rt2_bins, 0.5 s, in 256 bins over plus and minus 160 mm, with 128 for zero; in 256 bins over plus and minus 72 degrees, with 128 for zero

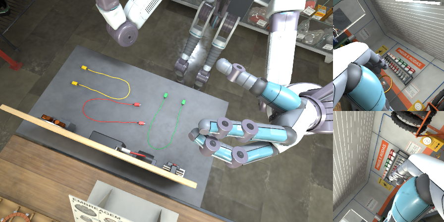R 683 -422 784, 94 30 18, 26 -94 23, 119, tips 21 -14 152, 30 130 154, 6 130 155. L 790 142 706, 9 -99 6, -95 -10 -30, 119, tips 21 13 152, 30 -130 154, 6 -130 154. Camera 933 110 935, -33 -9 -94, -48 87 8

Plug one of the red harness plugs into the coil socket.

0 128 128 128 128 128 128 72 128 128 128 122 128 127 130 68 84 128 128 128 128 128 128 0 128 128 128 128 128 128 128 128 128
